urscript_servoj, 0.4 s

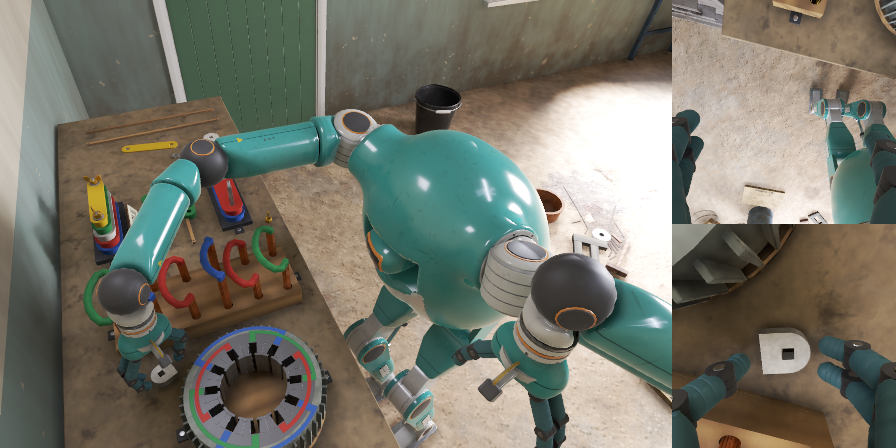R joints 118 40 -86 64 -80 84 -144, 625 -81 36, -1 0 -100, 98 21 0, 54, tips 0 -36 145, 12 35 147, -12 35 147. L joints 128 121 -56 130 -47 114 -41, 269 357 271, 0 0 -100, 0 -100 0, 126, tips 0 75 145, 12 -74 147, -12 -74 147. Torso joints 371. Base. Camera 611 446 846, -42 -58 -70, -83 56 3
servoj([2.0646, 0.7017, -1.4949, 1.1150, -1.4024, 1.4612, -2.5087]) # right
rq_move(146) # right
set_thumb([0.000, -0.036, 0.145]) # right
set_index([0.012, 0.035, 0.147]) # right
set_middle([-0.012, 0.035, 0.147]) # right
servoj([2.2261, 2.1089, -0.9717, 2.2713, -0.8224, 1.9817, -0.7102]) # left
rq_move(0) # left
set_thumb([0.000, 0.075, 0.145]) # left
set_index([0.012, -0.074, 0.147]) # left
set_middle([-0.012, -0.074, 0.147]) # left
set_torso([0.371])
set_base([0.000, 0.000, 0.0000])

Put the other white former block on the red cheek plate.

servoj([2.0408, 0.6946, -1.5007, 1.1138, -1.4171, 1.4360, -2.5080]) # right
rq_move(144) # right
set_index([0.012, 0.036, 0.147]) # right
